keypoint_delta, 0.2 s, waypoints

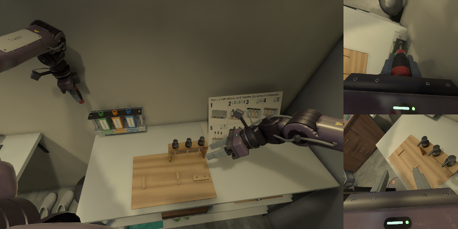R 144 502 287, -74 67 5, 40 38 83, 56. L -431 469 549, -1 100 8, -34 -8 94, 29. Base. Head 16 47. Camera 810, 0 73 68, 100 0 0

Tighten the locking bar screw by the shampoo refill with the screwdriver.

R500500500 L499503501516503474489498526 B500500500
